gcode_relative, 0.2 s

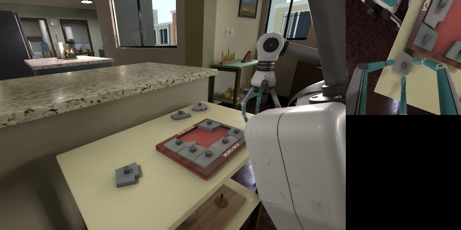R 403 -374 791, 0 0 -100, 100 1 0, 59, tips 0 -36 200, 31 18 200, -31 18 200. Base. Camera 82 280 1104, 75 -53 -39, -59 -80 -4

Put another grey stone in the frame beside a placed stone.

G91 G1 X-0.4 Y0.7 Z-7.9 A0.0 B0.0 C0.0 S46.2
M100 (thumb) 0.0 8.7 0.0
M100 (index) -7.5 -4.2 0.3
M100 (middle) 7.5 -4.6 0.1
